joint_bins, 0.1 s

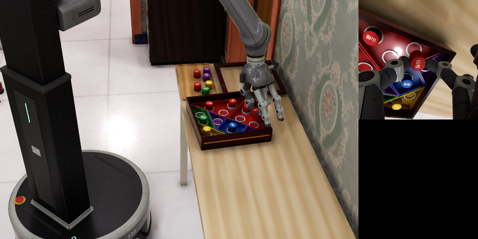R joints 44 77 -30 71 28 42 17, 355 -610 775, -5 -14 -99, -34 -93 15, 23, tips 0 -25 176, 30 95 176, 0 22 178, -30 96 176. Torso joints 871. Base. Camera -956 -1279 1814, 63 49 -60, 61 -79 0

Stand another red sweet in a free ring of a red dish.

129 127 128 129 129 128 128 15 128 128 128 128 128 128 128 128 128 128 128 128 128 128 128 128
